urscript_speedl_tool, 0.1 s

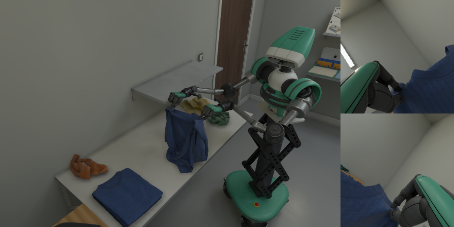R -11 813 1388, -57 65 -51, -48 -76 -44, 0, tips 14 31 124, 18 43 123, 6 45 63, -10 43 56, -22 42 51. L 172 810 1235, -66 65 -38, 56 76 32, 0, tips 13 -34 124, 17 -50 125, 6 -45 63, -10 -43 56, -22 -42 51. Base. Camera 1170, -1 53 85, 100 2 0

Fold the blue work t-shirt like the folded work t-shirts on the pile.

speedl(in_tool([-0.009, -0.140, 0.013, 0.09, -0.01, -0.01]), a=5) # right
rq_move(255) # right
set_thumb([0.000, 0.000, 0.000]) # right
set_index([0.000, 0.000, 0.000]) # right
set_middle([0.000, 0.000, 0.000]) # right
set_ring([0.000, 0.000, 0.000]) # right
set_little([0.000, 0.000, 0.000]) # right
speedl(in_tool([0.027, 0.139, 0.016, -0.05, -0.01, 0.01]), a=5) # left
rq_move(255) # left
set_thumb([0.000, 0.000, 0.000]) # left
set_index([0.000, 0.000, 0.000]) # left
set_middle([0.000, 0.000, 0.000]) # left
set_ring([0.000, 0.000, 0.000]) # left
set_little([0.000, 0.000, 0.000]) # left
set_base([0.000, 0.000, 0.00])
